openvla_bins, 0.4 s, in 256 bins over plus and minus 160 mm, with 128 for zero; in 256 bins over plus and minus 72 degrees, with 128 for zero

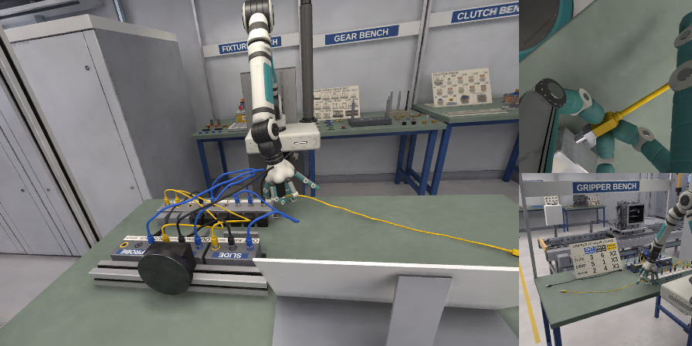R 103 92 818, 34 87 35, -16 42 -89, 14, tips 0 -16 132, 100 -32 140, 8 12 132, -9 12 132, -90 -29 145. Base. Camera 473, -11 -91 -41

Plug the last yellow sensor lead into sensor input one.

124 131 126 128 128 128 1 128 129 127 128 128 128 128 127 127 128 128 128 128 128 128 128 128 128
